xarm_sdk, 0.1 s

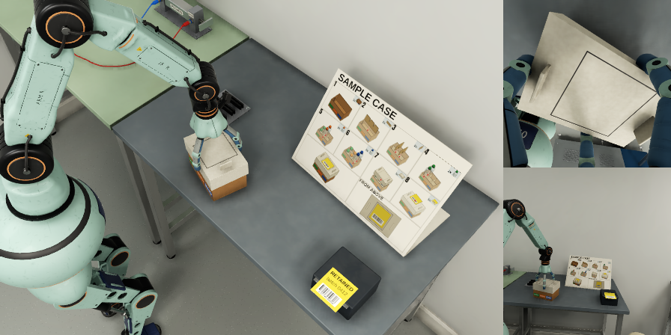R 395 -135 104, 3 0 -100, -13 -99 -1, 125, tips 0 -70 148, 61 34 148, -62 35 148. Base. Camera -41 -926 1217, 35 48 -80, 80 -60 -1
arm.set_servo_cartesian([394.6, -135.1, 104.1, -179.6, -1.8, -7.6])
arm.set_gripper_position(747)
arm.move_thumb(0.0, -70.3, 148.0)
arm.move_index(61.3, 34.1, 148.0)
arm.move_middle(-61.9, 34.7, 148.2)
base.move(0.0, 0.0, 0.0)

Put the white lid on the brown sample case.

arm.set_servo_cartesian([396.1, -136.2, 95.1, -179.1, -1.2, -7.7])
arm.set_gripper_position(658)
arm.move_thumb(0.0, -58.2, 150.3)
arm.move_index(41.4, 23.4, 150.3)
arm.move_middle(-42.2, 24.4, 151.1)
base.move(-0.1, 0.0, 0.0)
